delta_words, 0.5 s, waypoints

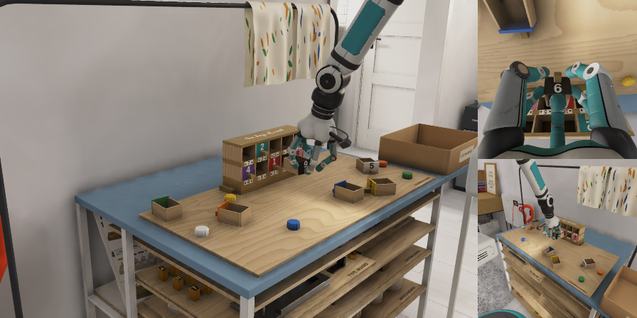R 190 392 1241, -18 95 24, -94 -24 24, 42, tips 0 -35 147, 33 -11 147, 19 25 148, 13 -17 93, -28 -10 147. Base. Camera 487, 0 30 96, 100 -1 0

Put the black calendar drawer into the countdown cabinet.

R left 55 down 9 near 25 ccw 17 tipleft 1 close 15t500499499i500500500m488489494r500500501l514508493 B500500500
